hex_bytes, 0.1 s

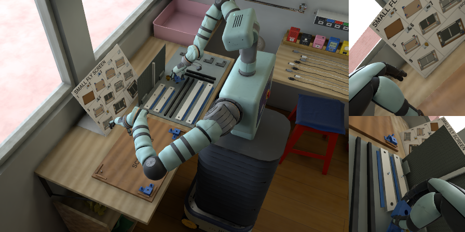R 18 1291 1422, -3 100 10, -96 0 -28, 27, tips 13 19 104, 18 58 105, 3 59 105. L -256 1254 1018, -9 99 5, 91 10 -41, 81, tips 13 10 103, 18 -89 104, 3 -90 105. Base. Camera 1384, 0 75 66, 100 0 0

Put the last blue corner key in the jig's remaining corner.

8CA8BD7D58188158F0D8E800800800800800800800800800800800800800800800000800800800800800800800800800800800800
